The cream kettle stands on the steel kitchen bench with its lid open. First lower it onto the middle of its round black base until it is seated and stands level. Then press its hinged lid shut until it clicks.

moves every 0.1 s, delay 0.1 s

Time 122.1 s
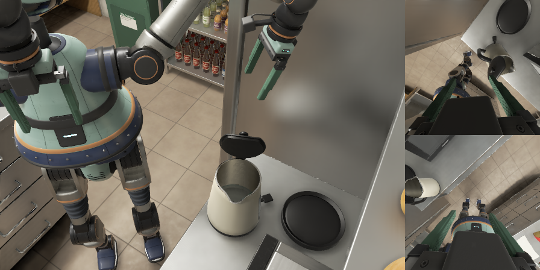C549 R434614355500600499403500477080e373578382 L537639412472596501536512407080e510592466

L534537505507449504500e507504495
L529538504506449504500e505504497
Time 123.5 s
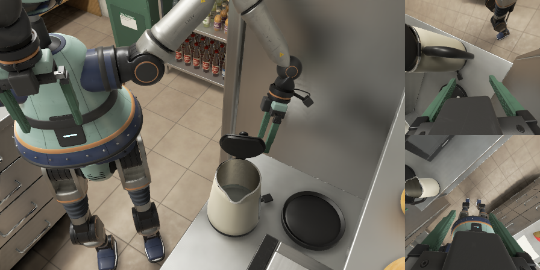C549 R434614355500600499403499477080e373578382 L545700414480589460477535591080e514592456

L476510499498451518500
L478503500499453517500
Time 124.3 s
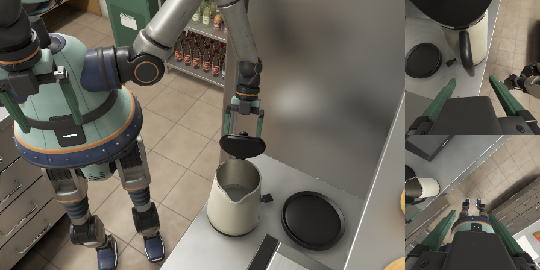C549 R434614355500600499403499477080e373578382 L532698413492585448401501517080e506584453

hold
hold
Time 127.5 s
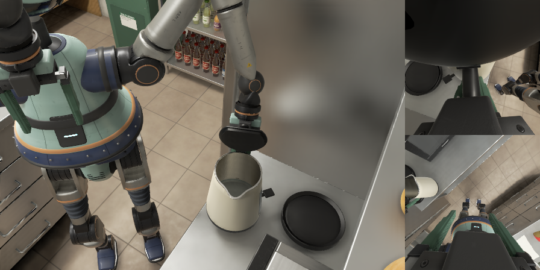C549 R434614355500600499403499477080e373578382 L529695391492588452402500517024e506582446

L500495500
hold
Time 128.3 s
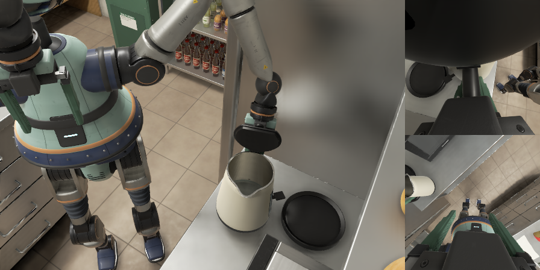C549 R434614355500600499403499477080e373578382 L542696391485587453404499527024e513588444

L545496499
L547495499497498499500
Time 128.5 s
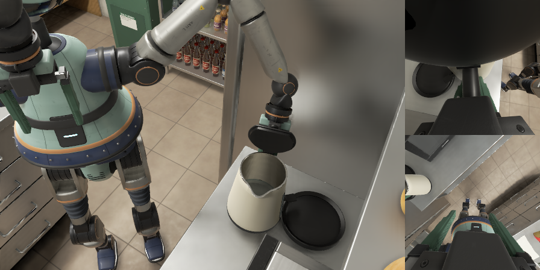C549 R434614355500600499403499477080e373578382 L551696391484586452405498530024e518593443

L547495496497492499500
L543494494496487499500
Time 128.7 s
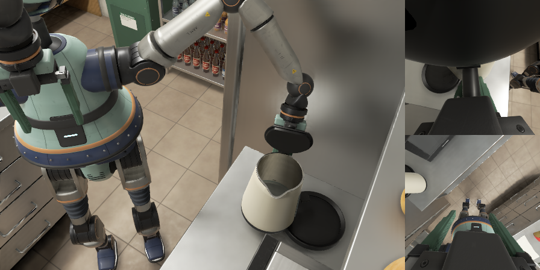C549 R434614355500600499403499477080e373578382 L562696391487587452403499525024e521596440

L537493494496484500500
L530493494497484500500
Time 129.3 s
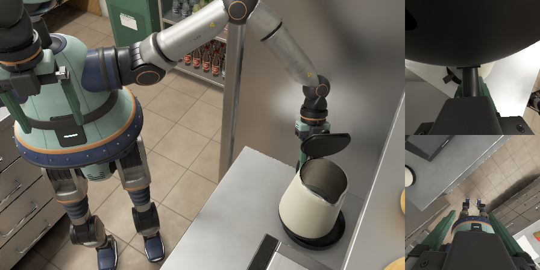C549 R434614355499600499403499477080e373578382 L578695387505587451401499489024e523599435

L506492498497491500500
L504493498496493499500
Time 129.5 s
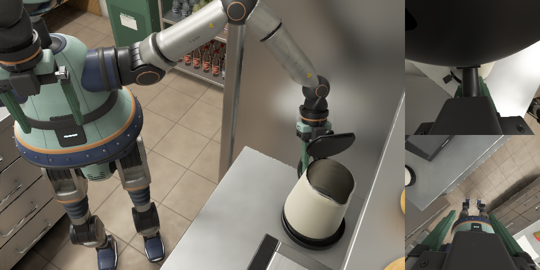C549 R434614355499600499403499477080e373578382 L580695387508587451402499481024e522598434

L502493499496496499500
hold
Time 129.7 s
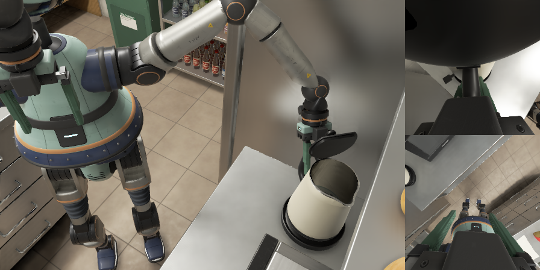C549 R434614355499600499403499477080e373578382 L580695386510587451402499478024e522598434

L500494501497500499500
L499495500497500498500
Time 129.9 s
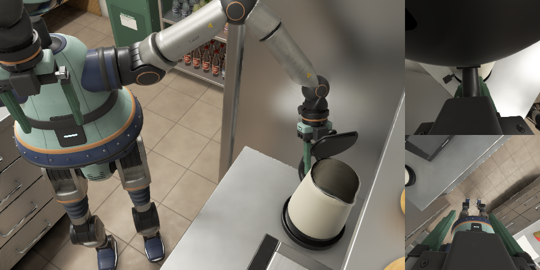C549 R434614355499600499403499477080e373578382 L580695386510587451402499478024e522598434

hold
hold
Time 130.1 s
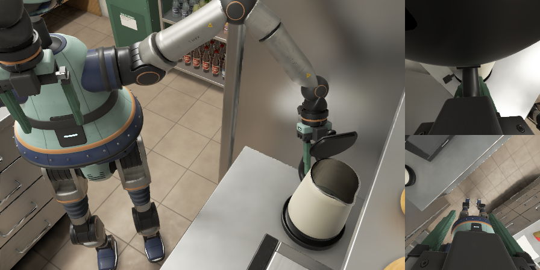C549 R434614355499600499403499477080e373578382 L580695386511587451403500478024e522597434

L500499500
L501505500
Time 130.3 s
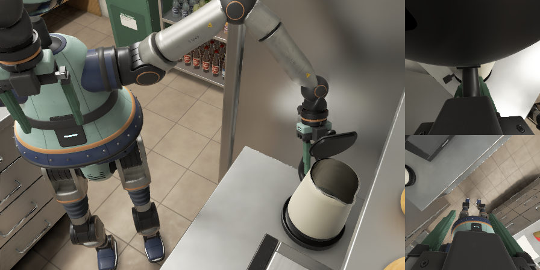C549 R434614355499600499403499477080e373578382 L580695386511587451402500478024e522598434

L500507500
L500505500
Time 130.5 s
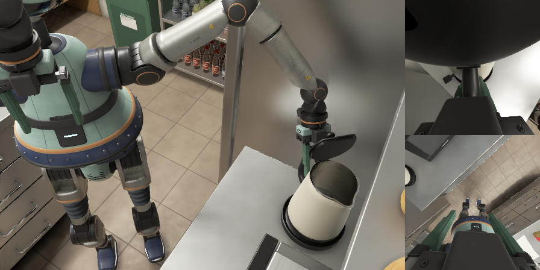C549 R434614355499600499403499477080e373578382 L581698386511587452403500478024e523599434

L499502500
L499501500
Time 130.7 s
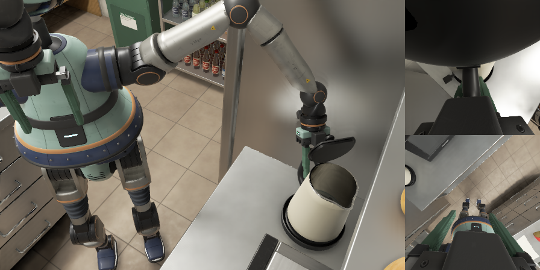C549 R434614355499600499403499477080e373578382 L581700386511587451402500478024e524601434

L499500499
L499502499498500500500
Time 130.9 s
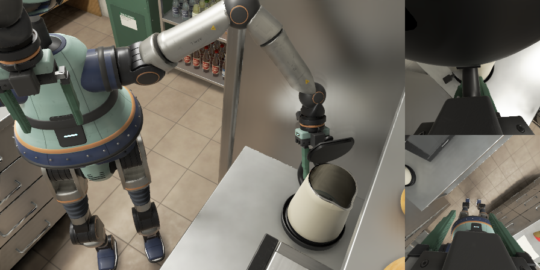C549 R434614355500600499403499477080e373578382 L581700386511587451403500478024e524601435

hold
L499502500
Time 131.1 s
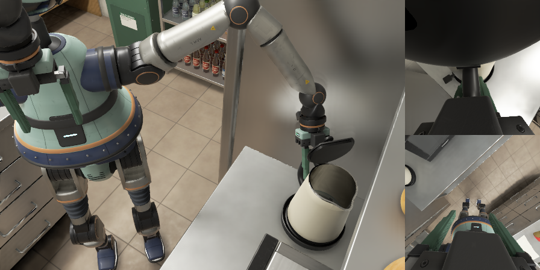C549 R434614355500600499403499477080e373578382 L581700386511587451402500478024e524601434

hold
hold
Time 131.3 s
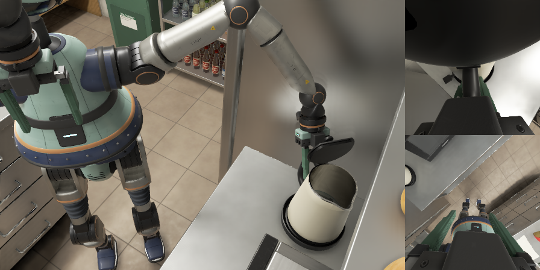C549 R434614355500600499403499477080e373578382 L581700386511587451402500478024e524601434

L500496501497500499500
hold
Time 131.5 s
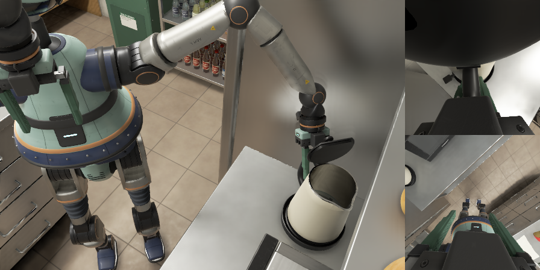C549 R434614355500600499403499477080e373578382 L581700386512586451402500478024e524601434

hold
hold
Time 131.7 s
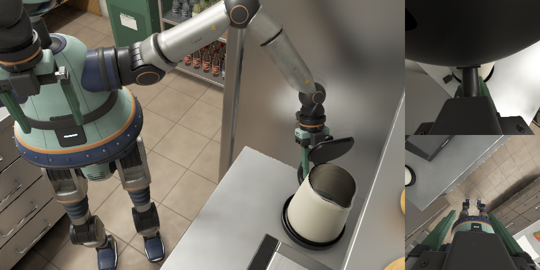C549 R434614355500600499403499477080e373578382 L581700386511586451402500478024e524601435

L499496501497500499500
hold
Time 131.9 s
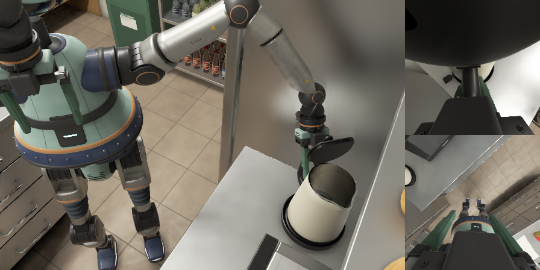C549 R434614355500600500403499477080e373578382 L581700386512586451402500478024e524601435

hold
hold
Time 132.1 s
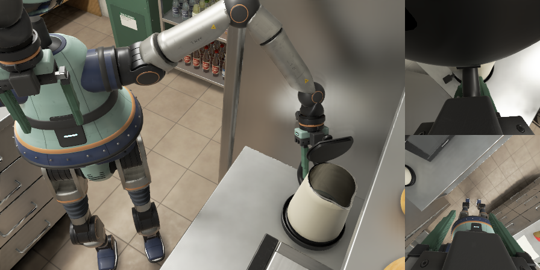C549 R434614355500600499403499477080e373578382 L581700386512586450402501478024e524601436

hold
L500499499500500500520
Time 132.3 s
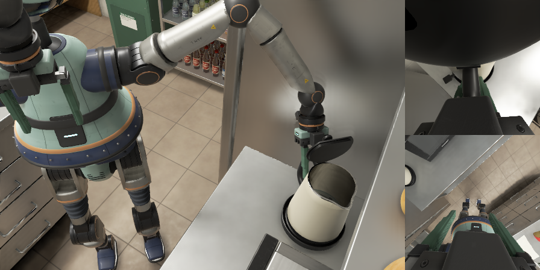C549 R434614355500600499403499477080e373578382 L581700386512586450402501478024e524601436

hold
hold
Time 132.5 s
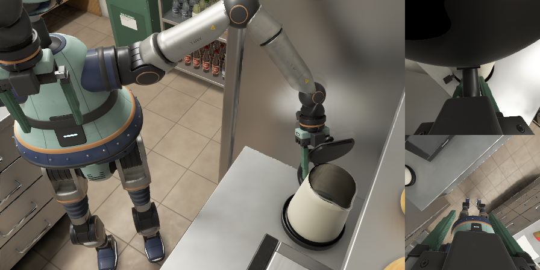C549 R434614355500600499403499477080e373578382 L581700386512587451402501478034e524601434

hold
hold
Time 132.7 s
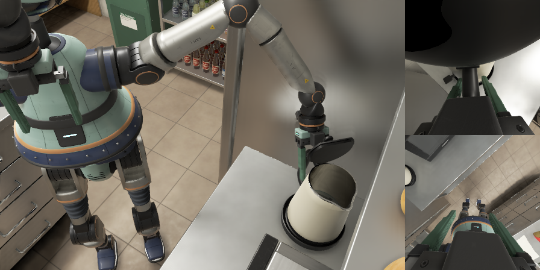C549 R434614355500600499403499477080e373578382 L581700386512586451402501478044e524601435

hold
L499497502501500501500
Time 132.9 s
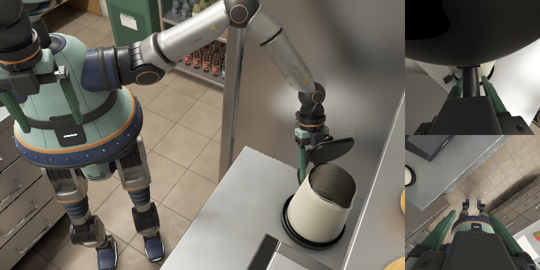C549 R434614355500600499403499477080e373578382 L581700386512586450402501478044e524601435

L499492505
L499482508499500500500
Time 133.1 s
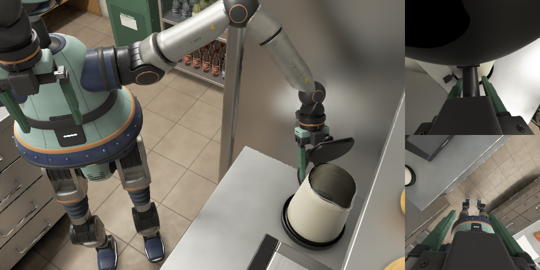C549 R434614355500600499403499477080e373578382 L580699387511587451403500478044e524601435

L497472511497501499500
L496464513497501499500
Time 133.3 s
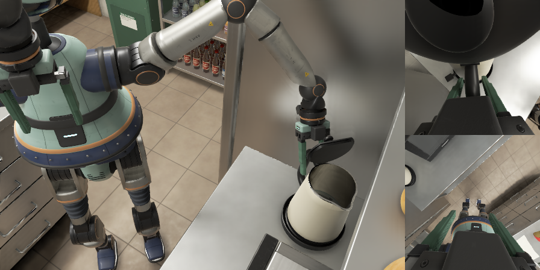C549 R434614355500600499403499477080e373578382 L580694389511586450403500478044e522598436

L498458512496500499500
L499455507496500499500
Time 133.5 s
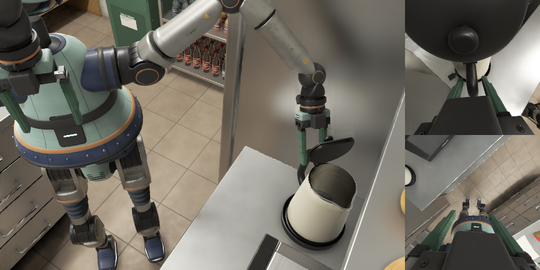C549 R434614355500600499403499477080e373578382 L579684392512584447402500478044e517592441

L500455501495501500500
L502457491495501500500
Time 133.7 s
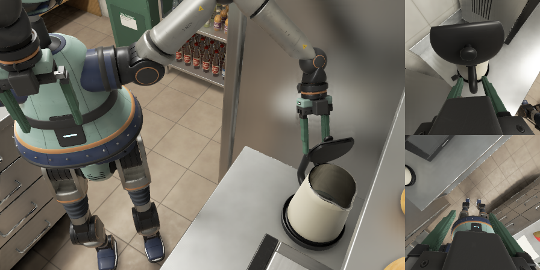C549 R434614355500600499403499477080e373578382 L579676393513582445402500478044e515589442

L505463479496500499500e494495505
L507475467497500499500e503504505
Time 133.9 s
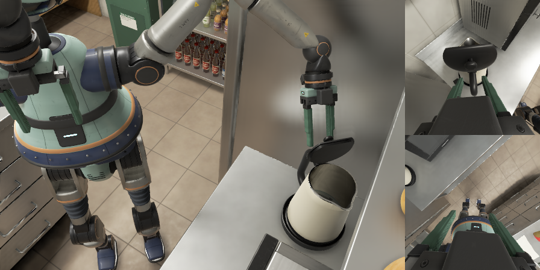C549 R434614355500600499403499477080e373578382 L580665389513580441402500479044e511586443

L509491461e512511495
L509507461
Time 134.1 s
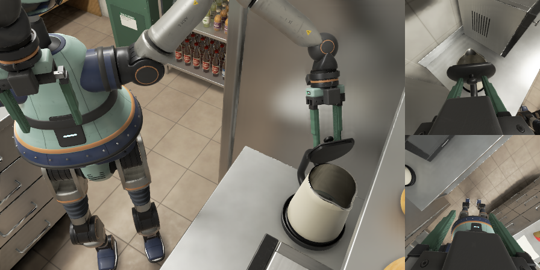C549 R434614355500600499403500477080e373578382 L581663383513579440402500479044e512587444

L508519465
L506526474
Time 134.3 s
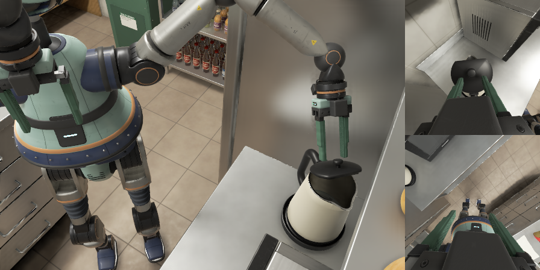C549 R434614355500600499403500477080e373578382 L584666373513579441402500479044e517592438

L504525485
L502520493
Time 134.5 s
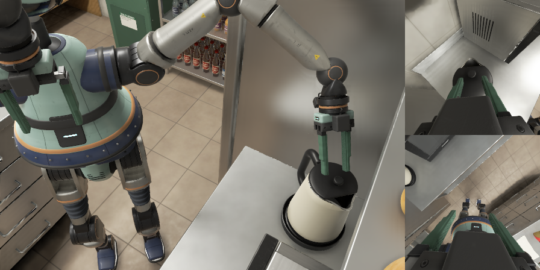C549 R434614355500600499403499477080e373578382 L584671369513579441402500479044e519594436

L501514497
L500508498
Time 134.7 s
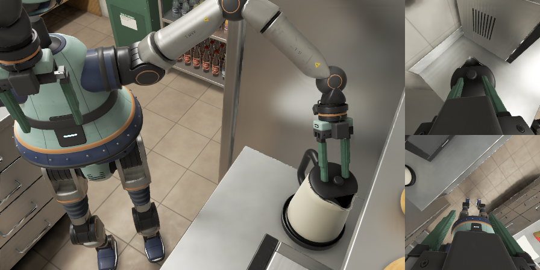C549 R434614355500600499403499477080e373578382 L585674368513579440402500479044e521596435

hold
hold
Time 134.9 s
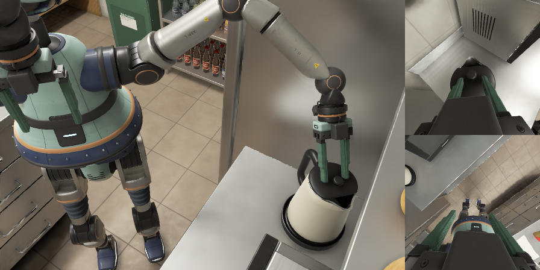C549 R434614356500600499403500477080e373578382 L585674368513579440402500479044e521597435

L499497503
L497486508500499500536
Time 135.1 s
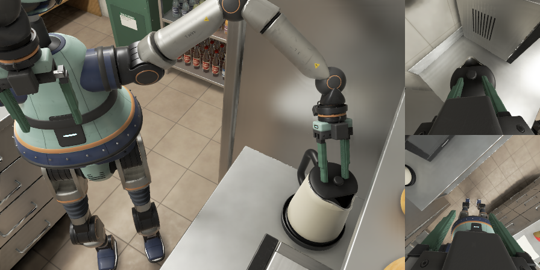C549 R434614356500600499403500477080e373578382 L585674368513579440402500479044e521597435

L494474516
L489470524500500500500
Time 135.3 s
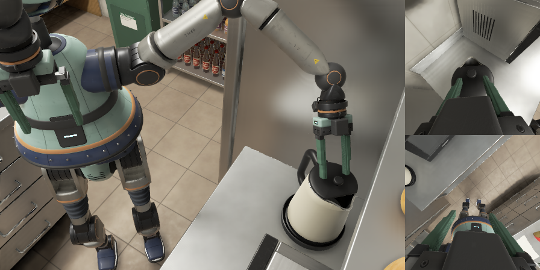C549 R434614355500600500403499477080e373578382 L584671370513579440402500478054e520595436

L485474529e481483526
L482482532e482487535
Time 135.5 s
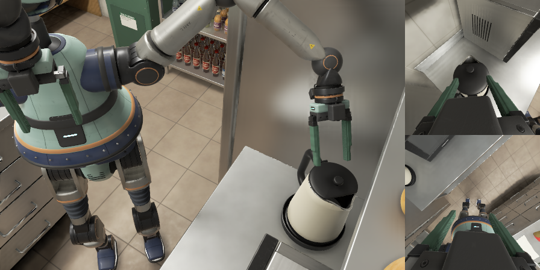C549 R434614355500600499403500477080e373578382 L581664376514579440402500478072e516591440

L482486533e482491539
L482487531e483495537
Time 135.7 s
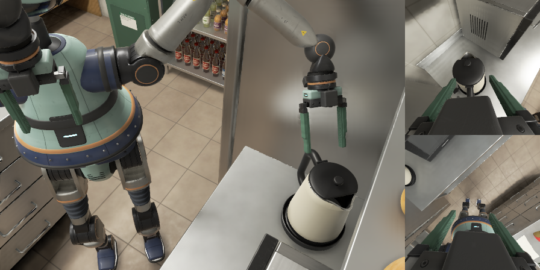C549 R434614355500600500403499477080e373578382 L577661383514579440402500478080e512588448

L485490526501501500500e485498530
L489493519e489500522
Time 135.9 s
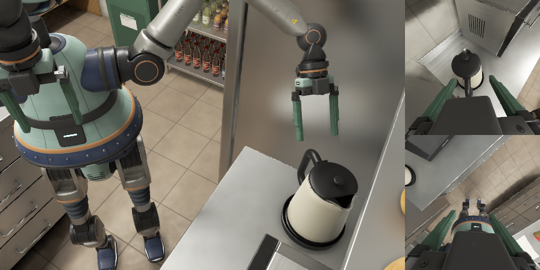C549 R434614356500600499403499477080e373578382 L573658391513579440402500478080e506586459

L495497509
L498500503
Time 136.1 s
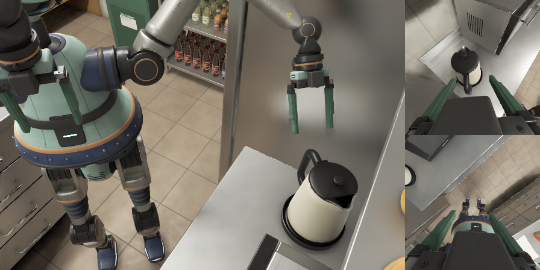C549 R434614355500600500403499477080e373578382 L571657394513579440402500478080e505586461

L500500500500500500500
hold
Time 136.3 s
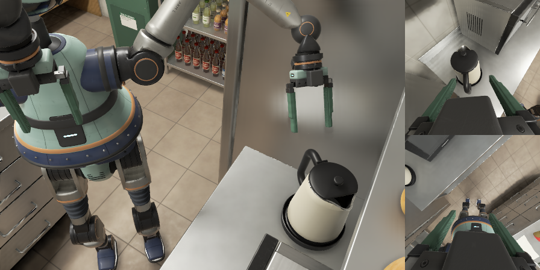C549 R434614355500600499403499477080e373578382 L571657394513579440402500478080e505586462

hold
hold
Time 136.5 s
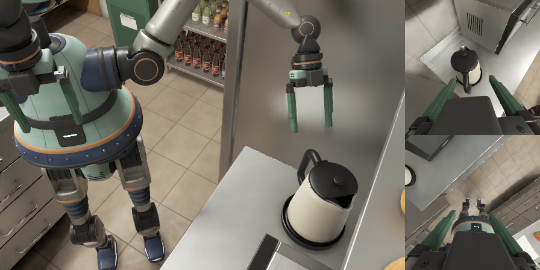C549 R434614355500600499403499477080e373578382 L571657394513579440402500478080e505586462

hold
hold
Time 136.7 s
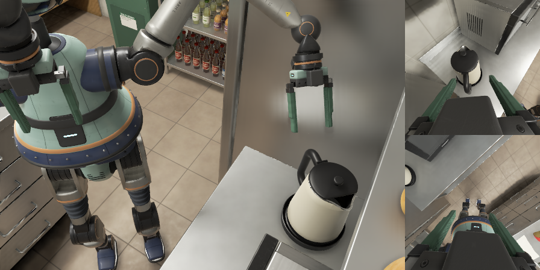C549 R434614355500600499403499477080e373578382 L571657394513579440402500478080e505586462

hold
hold
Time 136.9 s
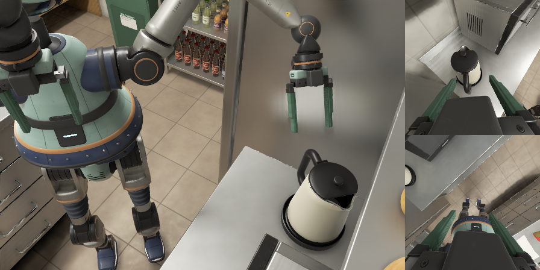C549 R434614355500600499403499477080e373578382 L571657394513579440402500478080e505586462

done
